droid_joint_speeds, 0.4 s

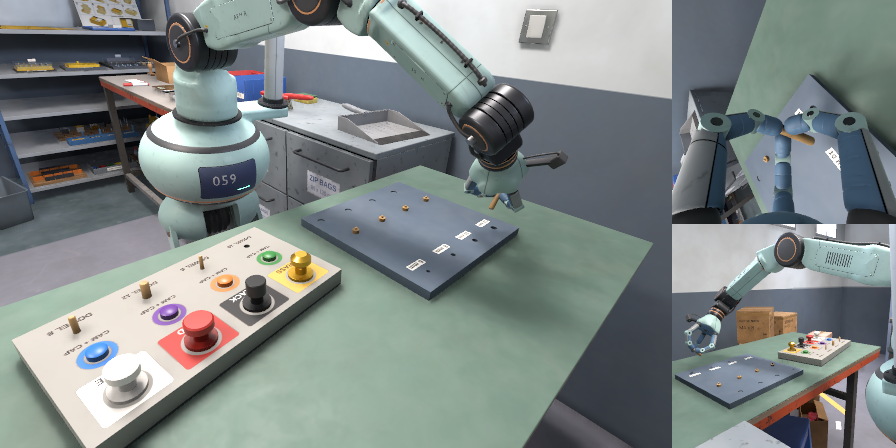R joints -16 62 54 48 68 71, 570 356 96, -22 69 -69, 10 -69 -72, 6, tips 0 -11 130, 10 4 131, -11 5 131. Torso joints 282. Base. Camera 922 -316 383, -70 53 -47, 59 81 4

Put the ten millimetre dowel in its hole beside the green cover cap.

[0.09, 0.25, -0.19, 0.55, 0.35, -0.30, 1.00, 0.000, 0.000, 0.000, 0.000, 0.000, 0.000, 0.000, 0.000, 0.000, 0.000, 0.000, 0.000, 0.000]
